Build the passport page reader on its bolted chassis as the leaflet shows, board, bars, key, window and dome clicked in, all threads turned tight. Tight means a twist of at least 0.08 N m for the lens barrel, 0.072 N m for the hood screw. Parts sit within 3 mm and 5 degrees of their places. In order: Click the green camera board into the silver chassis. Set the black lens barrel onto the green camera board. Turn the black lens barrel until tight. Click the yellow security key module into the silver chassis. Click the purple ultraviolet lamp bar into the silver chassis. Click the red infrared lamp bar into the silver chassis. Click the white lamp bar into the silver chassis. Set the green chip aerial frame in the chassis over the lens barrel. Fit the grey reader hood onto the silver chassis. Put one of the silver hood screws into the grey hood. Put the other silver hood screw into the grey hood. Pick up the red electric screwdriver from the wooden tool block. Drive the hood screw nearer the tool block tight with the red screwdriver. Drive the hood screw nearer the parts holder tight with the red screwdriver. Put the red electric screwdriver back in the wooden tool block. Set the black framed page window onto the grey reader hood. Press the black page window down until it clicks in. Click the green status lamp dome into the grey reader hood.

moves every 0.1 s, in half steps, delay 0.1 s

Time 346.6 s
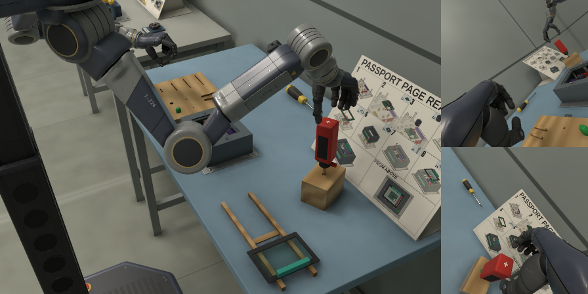C536 R553651487503600501565498576063t515508624i521586626m504586626r487586621l473588609e476640441 L448678615564574479429567523007t518469606i518437608m506457574r490459566l479461560e339633593

hold
Rt500498501i500503501m500501500r500499500
Rt500492501i501509501m500506500r500484496l501493501
Rt500485500i502515500m501513501r501462478l504469496
Rt500483498i502514498m502517500r502460459l507452474
Ri501510498m502514499r502475457l505463455
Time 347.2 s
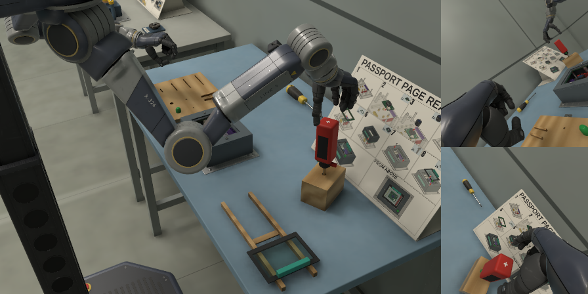C536 R553651487503600501565498576092t515493624i523602626m505599626r489547598l477553602e476640441 L448678615564574479429567523007t518469606i518437608m506457574r490459566l479461560e339633593

Rr502492472l503485460
Rr501499489l499501479
Rl500501495
Rr500500496l500501497
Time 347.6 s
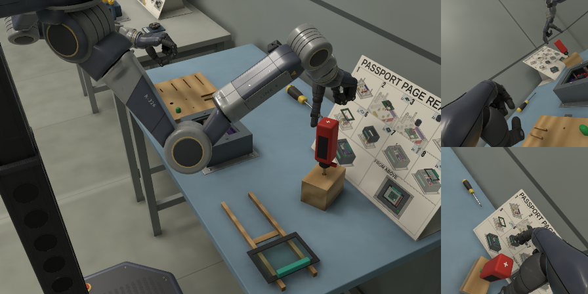C536 R553651487503600501565498576096t515488623i523606624m506606625r490540570l479539562e476640441 L448678615564574479429567523007t518469606i518437608m506457574r490459566l479461560e339633593

hold
hold
hold
R495474488500508500500t500507501i500494501m500496500
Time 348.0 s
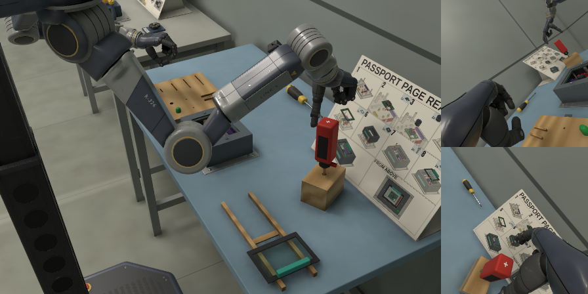C536 R553651487503600501565498576096t515488623i523606624m506607625r490540567l479539560e476640441 L448678615564574479429567523007t518469606i518437608m506457574r490459566l479461560e339633593

R491456476500518500500t500516501i500485501m500488500
R481478457500536500500t500515501i500485501m500488500
R474514441500550500500t500512500i500488500m500488500
R472532433500556500500t500513500i500488500m500488500
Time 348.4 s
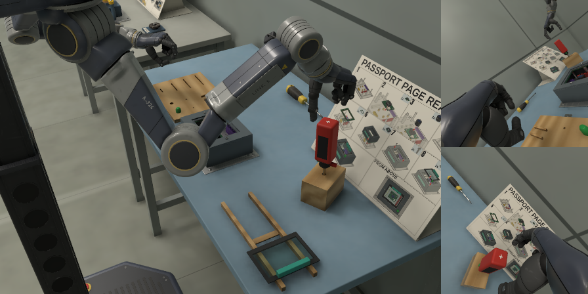C536 R550647478503600500582498558071t515505624i523589626m506593625r490540567l479539560e471644440 L448678615564574479429567523007t518469606i518437608m506457574r490459566l479461560e339633593

R472538433500558500500t500514500i500489500m500488500
R474540434499558502500t500513500i500488500m500488500
R474542434501558503500t500510500i500488500m500488500
R474542434501558503500t500508500i500495500m500488500
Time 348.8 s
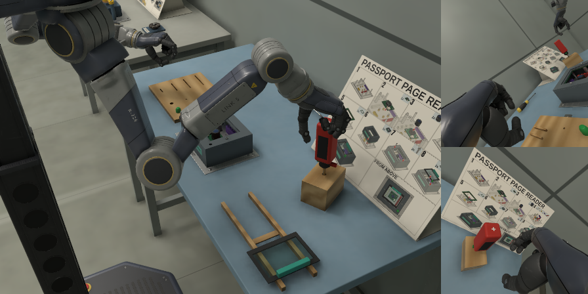C536 R544656464502600500598498517040t515521625i523573626m506577625r490540567l479539560e458652443 L447678615564574479429567523007t518469606i518437608m506457574r490459566l479461560e339633593

R473540431499558502500t500502500i500495500m500495500
R473538431500558500500t500502500m500495500
R472540433500558500500t500506498i500495499m500497499r500501499l500500499
R474542434499558502500t500502500i500499500m500498500
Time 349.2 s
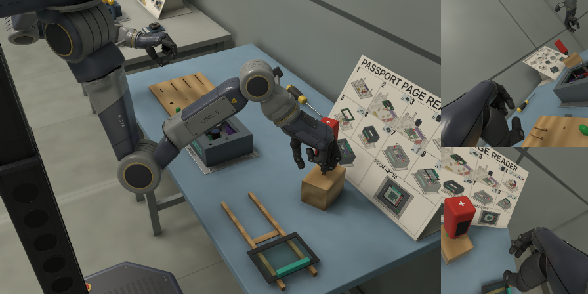C536 R539665449501600500596499473028t515526624i523568625m506569625r490540566l479539560e448656448 L447678615564574479429567523007t518469606i518437608m506457574r490459566l479461560e339633593

R475540432499558502500t500506499i500497499m500498499r500500499
R475540432500558500500t500497500i500501500m500501500r500500501
R472542433500558500500t500498500m500500501r500500501
R472548433500558500500t500497501m500500501l500500501
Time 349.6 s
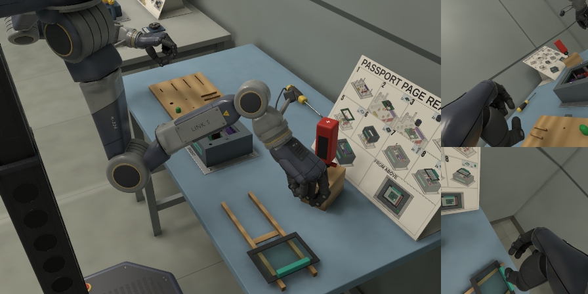C536 R533674435501600500576499435027t515526624i523568625m506569625r490540566l478539559e442658451 L448678615564574479429567523007t518469606i518437608m506457574r490459566l479461560e339633593

R474556434502556501500
R477574443502548501500e488502500
R483588458500536500500
R489580475498520499500
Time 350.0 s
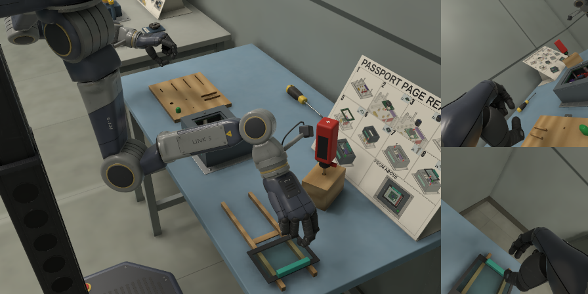C536 R529690423501600501548500412028t515525625i523568625m506568625r490540567l478539560e439659452 L447678615564574479430567523007t518469606i518437608m506457574r490459566l479461560e339633593

R496562491500508500500
R498534499
hold
R498500499498500499500
